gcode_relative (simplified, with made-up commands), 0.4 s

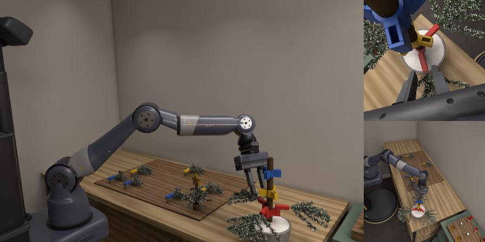R 426 -572 167, -21 -36 -91, -86 51 -1, 30. Base. Camera -486 -1009 590, 76 63 -18, 64 -77 -4

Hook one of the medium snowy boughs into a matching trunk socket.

G91 G1 X40.7 Y72.7 Z31.1 A1.4 B-5.4 C-5.6 S29.9
